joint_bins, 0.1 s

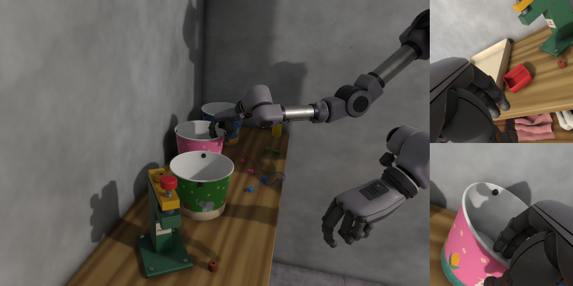R joints 43 -5 46 -43 -63 62, 707 -308 135, 11 -12 -99, 66 -73 16, 32, tips 15 23 124, 23 70 125, 5 70 125, -11 40 66, -27 38 59. L joints 20 8 102 6 -76 3, 598 318 193, 16 1 -99, -99 -3 -16, 26, tips 15 -27 124, 22 -68 125, 5 -67 125, -11 -40 66, -27 -38 59. Torso joints 536. Base. Camera 958 794 627, -19 -89 -41, -98 19 4

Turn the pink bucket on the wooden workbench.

128 128 128 128 128 128 72 128 131 128 128 126 128 128 126 128 128 128 128 128 128 128 128 128 128 128 128 128 69 128 128 128 128 128 128 128 128 128 128 128 128 128 128 128 128 128 128 128
